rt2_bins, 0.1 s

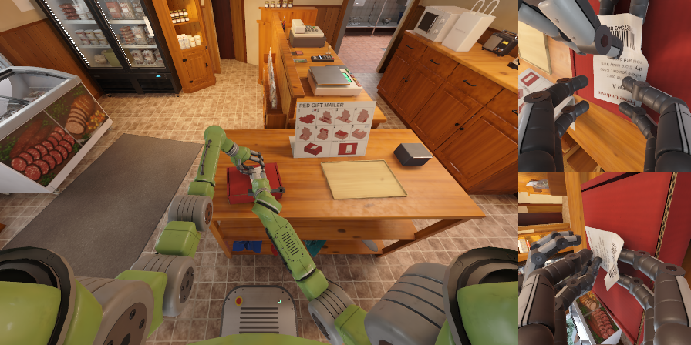R 559 4 974, 82 11 -55, -55 -8 -83, 30, tips 18 -23 147, 18 23 145, -18 22 146, -18 -22 147. L 635 13 973, 5 -62 -78, -11 78 -62, 40, tips 18 28 146, 18 -28 147, -18 -28 147, -18 27 146. Base. Head 0 52. Camera 108 0 1605, 62 0 -79, 0 -100 0

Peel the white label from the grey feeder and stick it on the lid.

0 128 128 128 128 128 128 176 128 128 128 128 129 129 128 128 128 128 128 128 128 128 128 128 128 128 163 128 128 128 128 128 128 128 128 128 128 128 128 128 128 128 128 128
